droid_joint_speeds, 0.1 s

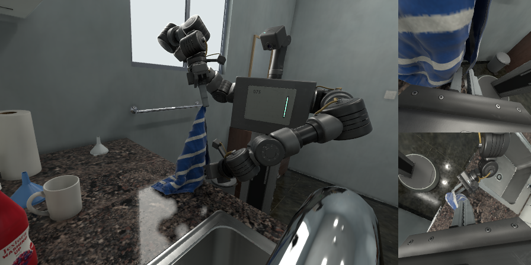R joints 139 37 -115 111 -54 34 -126, 495 -168 305, 14 37 -92, 83 46 31, 2. L joints 90 1 -118 69 -14 50 -116, 496 -137 48, -47 -69 -55, -83 56 0, 13. Torso joints 744. Camera 1088 99 396, -86 -41 -29, -45 89 7

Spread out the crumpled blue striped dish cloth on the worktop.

[0.00, 0.01, 0.00, 0.00, 0.00, 0.00, -0.01, 1.00, 0.00, -0.01, 0.00, 0.00, 0.00, 0.00, 0.00, 0.88, 0.000]
